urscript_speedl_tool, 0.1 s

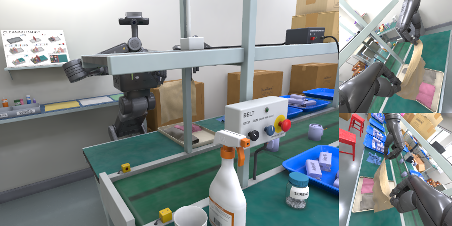R -53 169 1198, 7 100 0, 100 -7 -3, 0, tips 16 39 123, 24 51 126, 5 41 122, -10 43 56, -22 42 51. L 104 167 1293, -1 100 -7, 15 7 99, 0, tips 15 -37 126, 23 -48 125, 7 -50 126, -10 -43 56, -22 -42 51. Base. Camera 461, -1 27 96, 100 5 0

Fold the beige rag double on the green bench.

speedl(in_tool([-0.062, -0.146, -0.009, 0.00, 0.00, 0.00]), a=5) # right
rq_move(255) # right
set_thumb([0.000, 0.000, 0.000]) # right
set_index([0.000, 0.000, 0.000]) # right
set_middle([0.000, 0.000, 0.000]) # right
set_ring([0.000, 0.000, 0.000]) # right
set_little([0.000, 0.000, 0.000]) # right
speedl(in_tool([0.141, -0.076, 0.008, 0.00, 0.00, 0.00]), a=5) # left
rq_move(255) # left
set_thumb([0.000, 0.000, 0.000]) # left
set_index([0.000, 0.000, 0.000]) # left
set_middle([0.000, 0.000, 0.000]) # left
set_ring([0.000, 0.000, 0.000]) # left
set_little([0.000, 0.000, 0.000]) # left
set_base([0.000, 0.000, 0.00])
